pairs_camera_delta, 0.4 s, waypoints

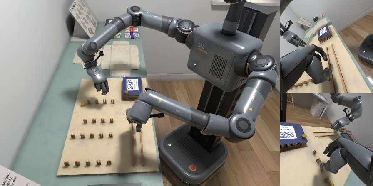R -204 -18 1104, -2 76 65, 61 52 -59, 31, tips 17 23 123, 26 71 125, 6 70 124, -13 40 66. L -16 150 955, -2 75 66, 28 64 -72, 12, tips 17 -26 107, 26 -67 109, 6 -44 74, -13 -40 67. Base. Camera 814, 3 -76 -65

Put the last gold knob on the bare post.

R: position x=-106 y=+24 z=-18 rotation rx=-0.4 ry=+8.5 rz=+8.3 grip=-1 thumb thumb_x=+0 thumb_y=+0 thumb_z=+0 index index_x=+0 index_y=-1 index_z=+0 middle middle_x=+0 middle_y=+0 middle_z=+0 ring ring_x=+0 ring_y=+0 ring_z=+0 | L: position x=+0 y=+0 z=+0 rotation rx=+0.1 ry=+0.0 rz=+0.0 thumb thumb_x=+0 thumb_y=+1 thumb_z=+0 index index_x=+0 index_y=+0 index_z=+0 middle middle_x=+0 middle_y=+0 middle_z=+0 ring ring_x=+0 ring_y=+0 ring_z=+0 | base forward=+0 left=+0 turn_left=+0.0
